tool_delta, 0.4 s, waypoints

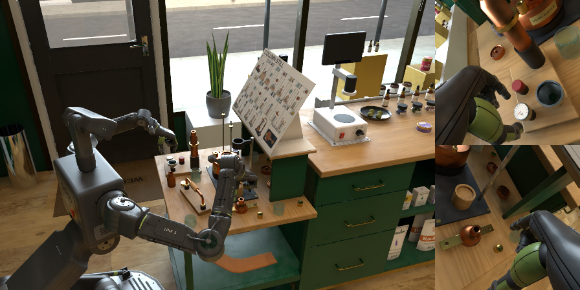R 94 922 1211, 0 100 0, 63 0 78, 72, tips 15 -12 123, 15 106 124, 6 44 75, -10 40 67, -21 39 59. L -251 973 1621, 0 100 0, -94 0 -34, 27, tips 15 -16 124, 16 -73 125, 6 -44 74, -10 -40 66, -21 -39 59. Base. Camera 1074, 0 50 86, 100 1 0

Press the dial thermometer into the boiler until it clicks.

R500500500500500500499t500500500i500500500m500500500r500500500l500500501 L503501519500500500503t500501500i500496500m500500500r500500501l500500501 B500500500
